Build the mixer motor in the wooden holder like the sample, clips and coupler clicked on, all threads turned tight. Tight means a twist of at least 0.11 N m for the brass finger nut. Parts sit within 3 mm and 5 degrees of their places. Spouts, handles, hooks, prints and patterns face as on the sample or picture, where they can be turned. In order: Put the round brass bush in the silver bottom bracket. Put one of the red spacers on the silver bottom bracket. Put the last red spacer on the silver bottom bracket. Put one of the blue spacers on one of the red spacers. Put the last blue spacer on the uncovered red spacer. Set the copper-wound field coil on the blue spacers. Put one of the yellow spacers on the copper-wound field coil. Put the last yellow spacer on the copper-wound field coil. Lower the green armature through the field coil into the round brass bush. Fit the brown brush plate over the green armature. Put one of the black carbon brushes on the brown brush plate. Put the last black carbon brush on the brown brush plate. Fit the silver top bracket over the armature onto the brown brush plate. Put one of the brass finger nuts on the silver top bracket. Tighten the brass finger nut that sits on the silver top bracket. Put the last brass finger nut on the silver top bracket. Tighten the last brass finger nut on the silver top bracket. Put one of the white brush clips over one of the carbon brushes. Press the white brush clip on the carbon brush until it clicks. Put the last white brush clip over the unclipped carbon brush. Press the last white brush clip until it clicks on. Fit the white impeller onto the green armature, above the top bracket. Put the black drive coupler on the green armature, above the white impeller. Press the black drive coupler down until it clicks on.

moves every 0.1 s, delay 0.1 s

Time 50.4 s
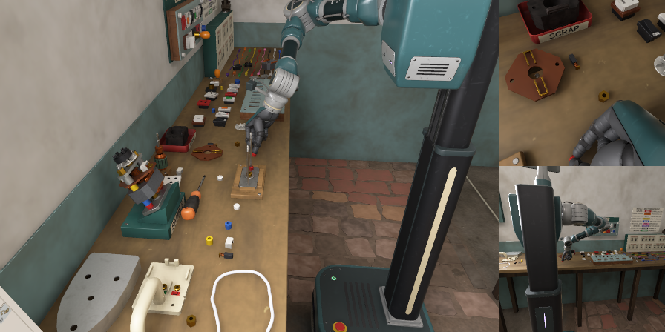C531 R501640507491582444445543571000t515539623i517553623m506545563r490543556l478542551e542554585

hold
R500500500
R500501499
R501502499
R501503499
R501503500
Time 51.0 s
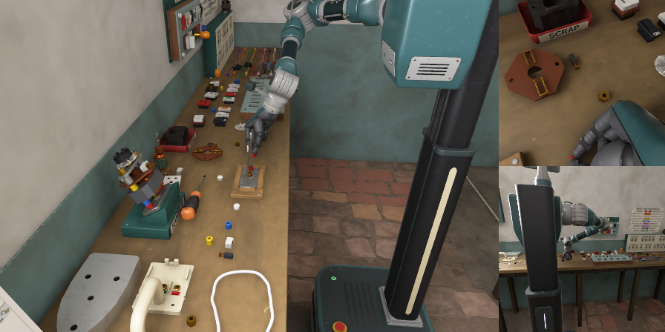C531 R500640507491582444445543572000t515539623i517553623m506545563r490543556l478542551e542554585

R501503499
R501502499
hold
hold
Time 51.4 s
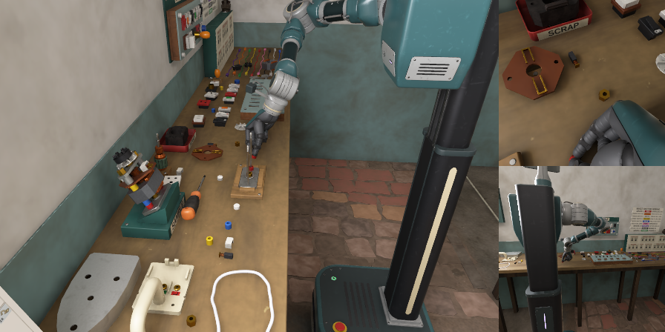C531 R501642507491582444445543572000t515539623i517553623m506545563r490543556l478542551e542555585

hold
R501501499
R501502499
R501499499
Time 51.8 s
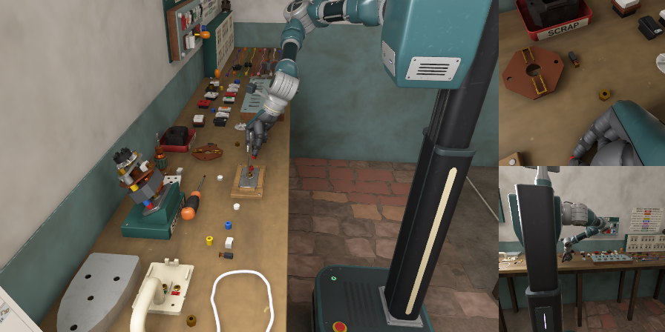C531 R500642507491582444445542572000t516538623i517553623m506545563r490543556l478542551e542555585

hold
hold
hold
hold
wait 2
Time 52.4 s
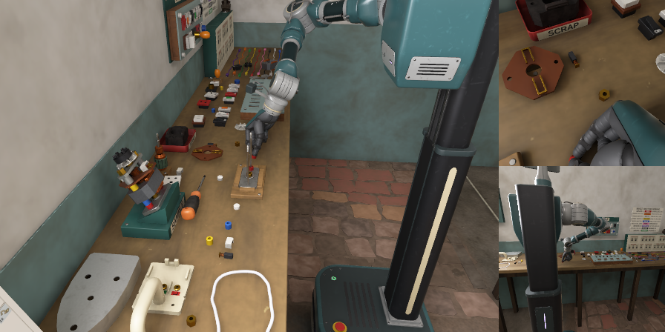C531 R501642507491582444445542572000t516538623i517553623m506545563r490543556l478542551e542555585

R501499499500499501500t500503499i500499500m500500502r500500502l500499501
Rt500495500i499507501m500500504r500499503l501499503
R501498500501501500500t499488501i498513502m500499509r500498508l501497506
R501497499503502501500t500487502i499513502m500499506r500499505l500499505
R501496498506503503500t500492501i499508501l500499503
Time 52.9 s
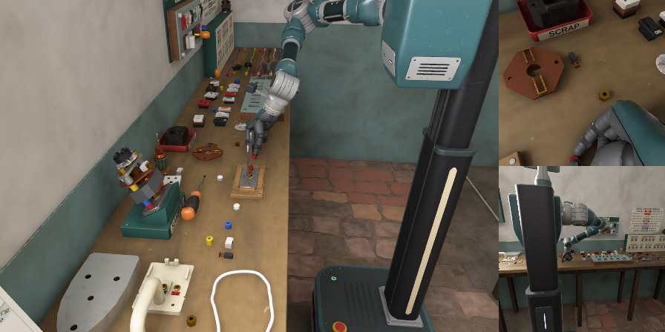C531 R501642508490582444444542572003t515534623i516560624m507544567r490541560l479540554e542555585

R502497497506503503500m500500502r500500502l500500502
R502498497506503503500
R503499497508504504500m500500502r500500502l501500502
R504499496511505506500m500500502r500500502
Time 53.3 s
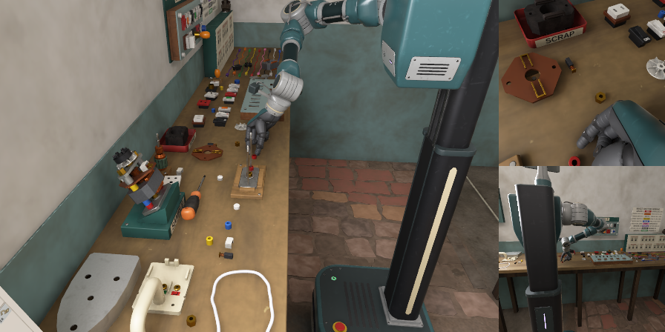C531 R501640507485586452446534577015t515526624i515568625m507544572r490541564l478539558e539556582

R504499496513505507500
R504498496514506507500r500499501l500500501
R504498496512506506500
R504499496510505505500
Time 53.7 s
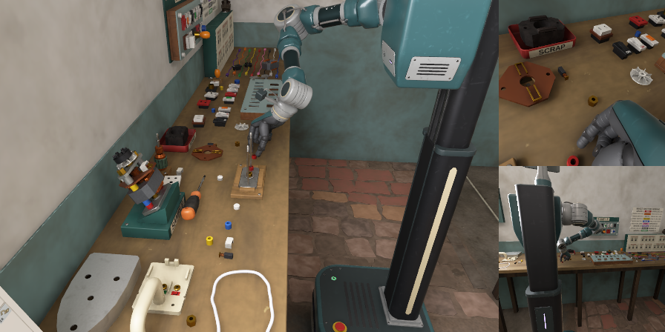C531 R502640507473591470450514586015t515526624i515568625m507543574r490541566l479539559e532560573

R503500497508503504500
R502499498505502503500
hold
R501500499
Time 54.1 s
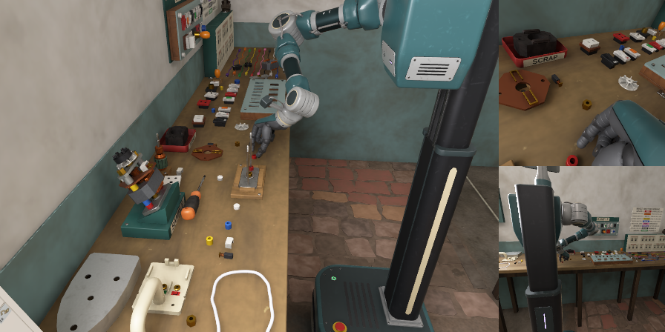C531 R502640506467592482455501589015t515526624i515568625m507543574r490540566l479539560e529564565

hold
hold
R500503498
R500506497t500503500i500497500
R499507497i500497499
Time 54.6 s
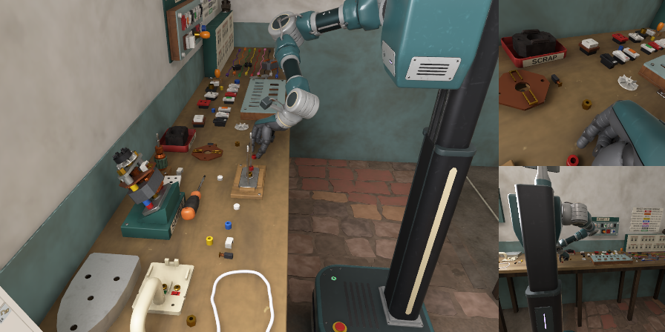C531 R502641506466592482455501589015t515526624i515568625m507543574r490540566l479539560e528564565

R499506498t500507498i501493498m500500498r500501498l500500498
Rt500501500i500499500m500500501r499500500l501500500
R500501499t500504499i500497500m499500500r500500499l500500499
Ri500497500m500500497r500500497l500501498
Rt500506499i501494499l501500497
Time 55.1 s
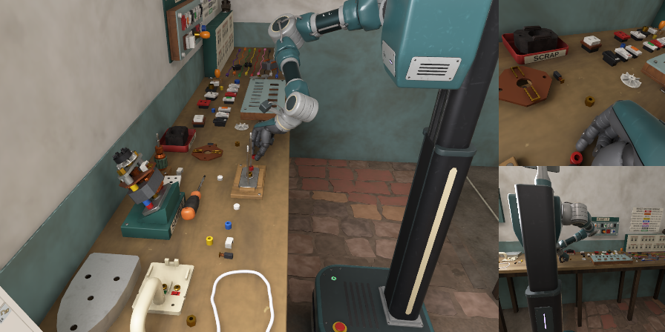C531 R502643506466592482455501589008t516531624i516563625m506543574r490540565l479539559e528565564

R501501499t500505499i501494499m500500497r500500497l501501497
Rt500505499m500500497r500500497
Rt500505499i500496499m500500497l500500498
Ri500495499m500500497r500500497l500500498
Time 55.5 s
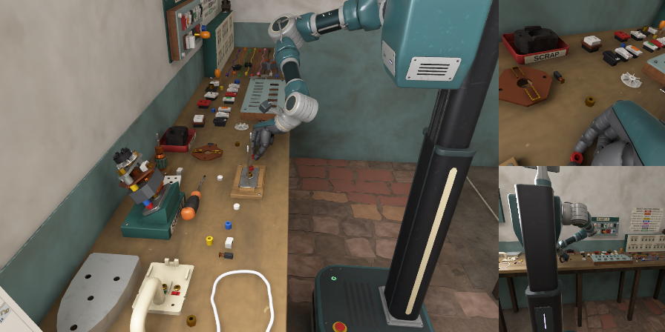C531 R502643506466592482455501589003t516534623i516560624m506543569r490540561l479540555e528565564

R501501499501500500500t499506499m500500497l500500498
Rt500506499m500500497r500501497l500501498
Ri501495498l500501498
Rt500507498i501494498m500501498
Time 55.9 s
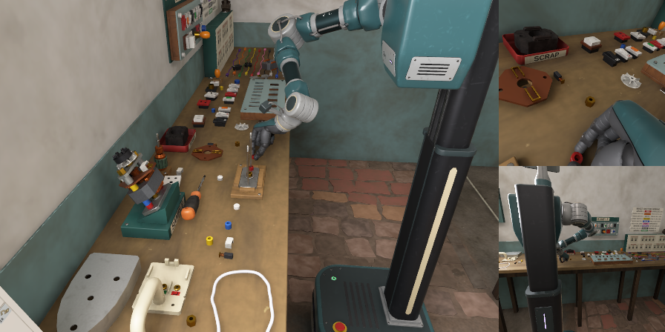C531 R502643505466592483455500589003t516534624i516559625m507544565r490541558l479540553e528565564

R500500499r499501499l500501499
R500499499
R500492499
R502483498t499504499i500496499r500501500
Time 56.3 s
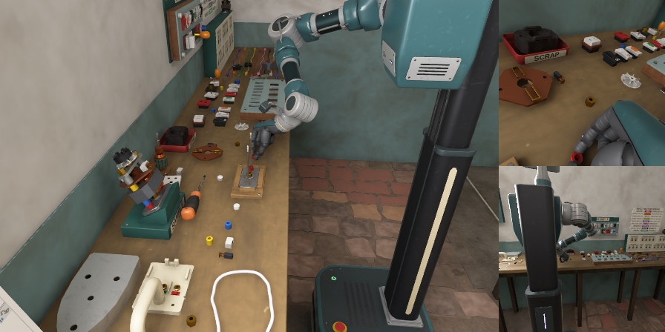C531 R501643505466593483455500589003t516535624i516559625m507545563r490542556l478542551e528565564

R507472490500498500500t499502500i500498500m500500502r500500501l501499501e491480495
R513466480500496500500m500500503r500500502l501499502e483471486
R518466470500495500500m500499503r500500503l501499503e478469470
R522470464500494500500i501496499m500499503e476466458
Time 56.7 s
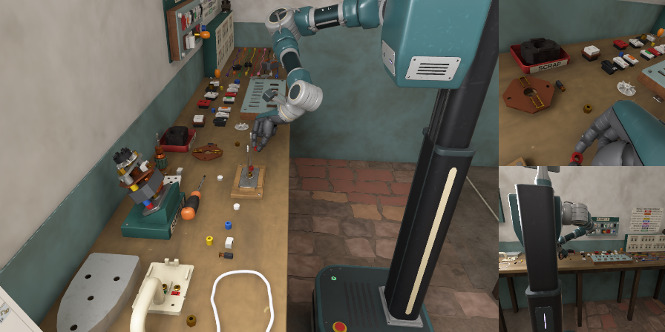C531 R504632501467592481452501588004t515534624i516560625m507544565r490542557l479541552e524558561

R520472461501493500500t501504499i501495499r500500501e477462452
R514473460501493500500t501505498i501494498m500501500e484471456
R503472459500493500500t501506498r500500499l500500499
R491471459500493500500t500505499m500501498
